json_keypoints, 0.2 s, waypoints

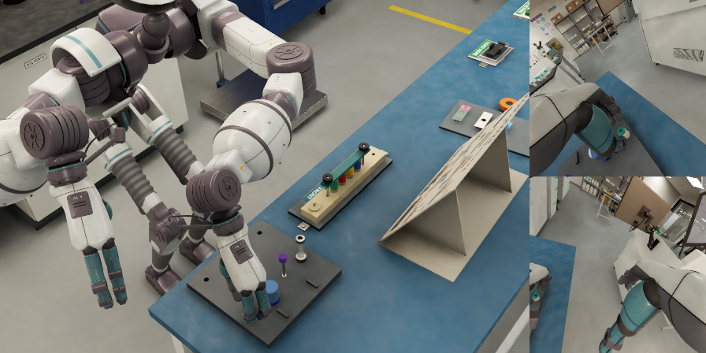R 703 -563 296, 0 1 -100, 86 -50 -1, 119, tips 21 -14 152, 30 130 154, 6 130 155. L 821 -370 76, -2 -2 -100, -98 22 2, 33, tips 22 -31 153, 34 -85 154, 9 -85 154. Base. Camera 1399 -837 1116, -53 51 -68, 74 67 -7
{"right": {"points": [703.0, -564.6, 415.8, 642.7, -528.5, 296.2, 762.9, -598.3, 295.4], "thumb": [21.3, -13.6, 151.9], "index": [29.9, 129.6, 153.6], "middle": [5.7, 130.3, 154.5]}, "left": {"points": [823.2, -368.5, 196.0, 794.9, -364.5, 76.5, 847.0, -376.1, 75.6], "thumb": [21.6, -31.2, 152.8], "index": [33.7, -85.1, 154.3], "middle": [9.1, -85.0, 154.4]}, "base": [0.0, 0.0, 0.000]}

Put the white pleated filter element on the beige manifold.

{"right": {"points": [703.0, -564.6, 415.8, 642.7, -528.6, 296.2, 762.9, -598.4, 295.4], "thumb": [21.2, -13.5, 151.9]}, "left": {"points": [822.9, -368.2, 188.4, 794.6, -364.2, 68.8, 846.6, -375.7, 68.0], "thumb": [21.0, -31.5, 152.5], "index": [33.7, -85.0, 154.3], "middle": [9.1, -85.0, 154.1]}, "base": [0.1, -0.1, 0.000]}
